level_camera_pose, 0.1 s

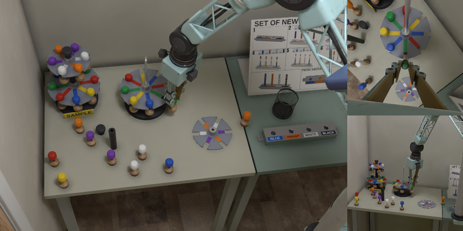R 63 1384 1034, -8 100 6, 64 1 77, 28. Camera 2296, 4 82 57, 100 -5 0
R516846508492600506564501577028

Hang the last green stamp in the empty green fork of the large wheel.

R514846510492600506564500577026
